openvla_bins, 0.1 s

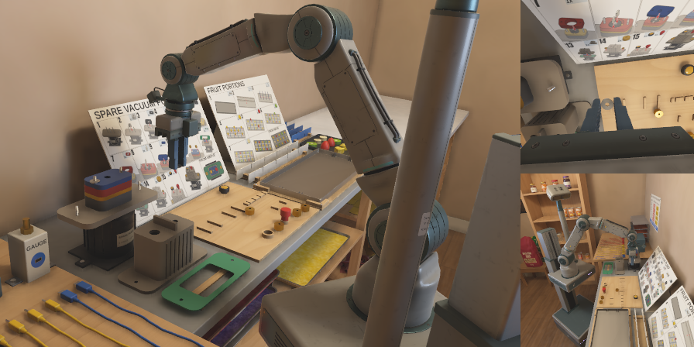R -199 -27 1144, -9 93 36, 52 -26 81, 20. Base. Camera 563, 9 -93 -35

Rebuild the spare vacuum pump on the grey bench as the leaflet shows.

117 126 114 128 128 128 1 128 128 128
